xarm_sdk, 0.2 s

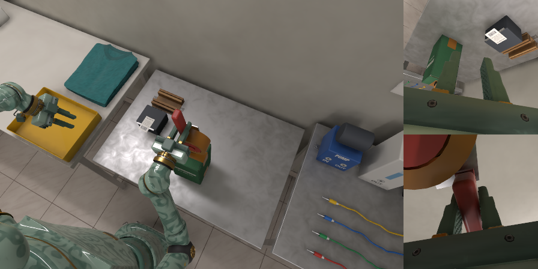R 568 -101 1174, 100 3 0, -3 99 -10, 22. L 438 330 1072, 23 -45 -86, 90 45 0, 29. Base. Camera 281 -318 1887, 36 19 -91, 43 -90 -2
right.set_servo_cartesian([568.0, -100.6, 1174.4, -88.2, 84.0, -86.4])
right.set_gripper_position(168)
left.set_servo_cartesian([438.1, 329.7, 1071.9, 179.9, 30.2, 116.4])
left.set_gripper_position(226)
base.move(0.0, 0.0, 0.0)

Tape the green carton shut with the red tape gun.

right.set_servo_cartesian([568.9, -74.9, 1170.0, -91.4, 79.9, -89.6])
right.set_gripper_position(3)
left.set_servo_cartesian([438.7, 329.7, 1072.0, 179.9, 30.2, 116.4])
base.move(0.0, 0.1, 0.0)
